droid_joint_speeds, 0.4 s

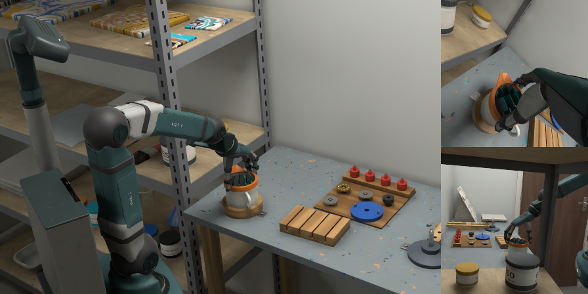R joints -23 -9 129 23 0, 445 181 99, 0 0 -100, 92 39 0, 92, tips 15 -5 124, 24 102 125, 6 101 126. Torso joints 478. Base. Camera -291 -1327 1074, 37 81 -46, 88 -46 -10

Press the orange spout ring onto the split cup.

[0.00, -0.02, -0.02, 0.04, 0.00, 0.20, 0.000, 0.000, 0.000, 0.000, 0.000, 0.000, 0.000, 0.000, 0.000, 0.000, 0.000, 0.000, 0.000]
